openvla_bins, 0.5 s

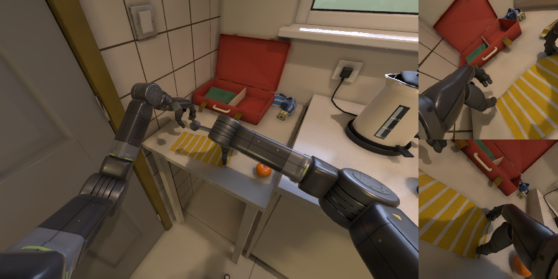R 76 48 653, 3 72 70, 42 -64 64, 79, tips 14 -2 125, 24 92 126, 6 92 125, -9 41 62, -21 39 55. L -91 -75 712, 13 65 75, -59 66 -47, 35, tips 15 -22 124, 24 -72 125, 6 -72 125, -9 -40 66, -22 -39 60. Base. Head 13 38. Camera 1337, -2 -73 -68

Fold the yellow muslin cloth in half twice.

128 127 127 122 127 130 207 128 125 127 128 129 127 127 129 128 128 128 128 127 129 128 128 128 128 128 128 128 91 128 128 128 128 128 128 128 128 128 128 128 128 128 128 128 128 128 128 128 128
